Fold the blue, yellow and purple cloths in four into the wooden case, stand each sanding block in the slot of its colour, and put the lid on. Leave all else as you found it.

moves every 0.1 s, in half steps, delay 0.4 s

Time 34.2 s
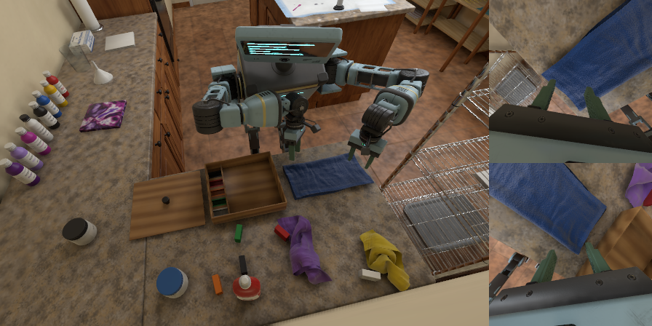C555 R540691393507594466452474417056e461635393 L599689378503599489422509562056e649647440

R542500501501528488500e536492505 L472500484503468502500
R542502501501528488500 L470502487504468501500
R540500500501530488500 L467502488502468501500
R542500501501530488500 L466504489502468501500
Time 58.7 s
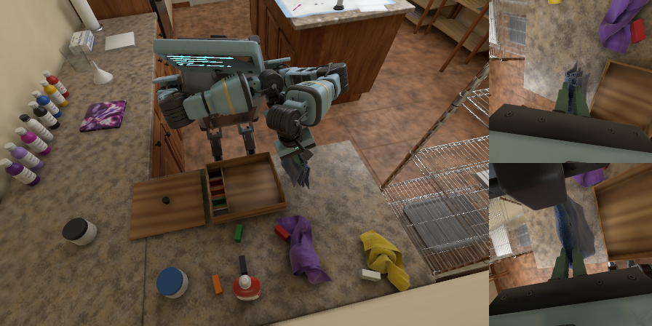C555 R533660388536588470407531481009e438627392 L540661362537593499409536480009e567625421

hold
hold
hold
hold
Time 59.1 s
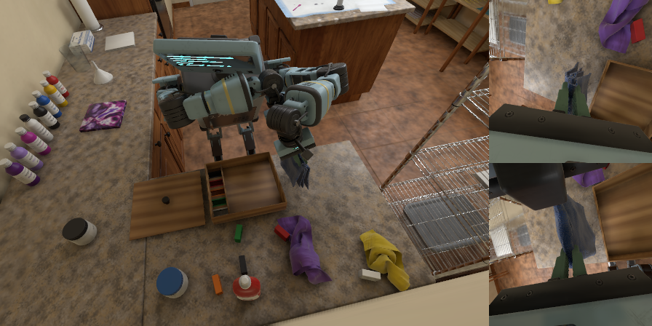C555 R533660388536588470407531481009e438627392 L540661362537593499409536480009e567625421

R497504498 L502510497499506504500
R497512498499502494500 L500518497501506506500
R497522498498502496500 L498526496504504508500
R497530498497504498500 L496532495506504509500
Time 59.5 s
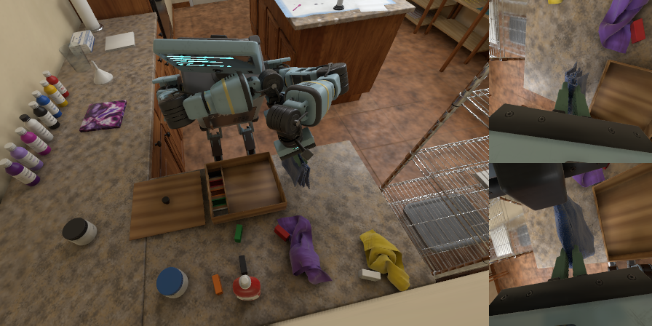C555 R533660388536588470407531481009e438627392 L540661362537593499409536480009e567625421

R498534496495504496500 L495536496506504509500
R495534496 L492534497506502509500
R492534497497502498500 L487534498506500509500e497512490
R491532496496502499500e489502494 L482532497505500506500e492502494
